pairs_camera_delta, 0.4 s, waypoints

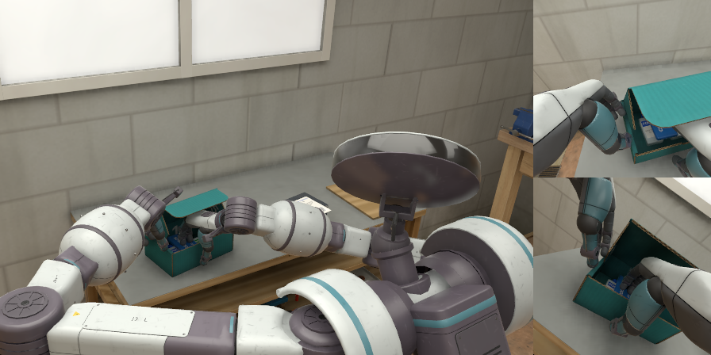R -207 206 1624, -23 77 60, -63 -58 51, 70, tips 21 13 153, 30 103 155, 6 103 154. L -305 177 1557, 26 70 67, 73 32 -61, 43, tips 23 -29 152, 30 -91 154, 6 -94 154. Base. Camera 1784, 5 -89 -45

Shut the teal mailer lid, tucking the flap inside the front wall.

R: position x=+3 y=-7 z=-4 rotation rx=+0.7 ry=-0.4 rz=+0.7 grip=-8 thumb thumb_x=+0 thumb_y=+5 thumb_z=+0 index index_x=+0 index_y=-4 index_z=+0 middle middle_x=-1 middle_y=-4 middle_z=+0 | L: position x=+1 y=+7 z=+5 rotation rx=-0.3 ry=-0.1 rz=+0.2 grip=+7 thumb thumb_x=-1 thumb_y=+6 thumb_z=+1 index index_x=+0 index_y=-2 index_z=+1 middle middle_x=+0 middle_y=+0 middle_z=+0 | base forward=+0 left=+0 turn_left=+0.0
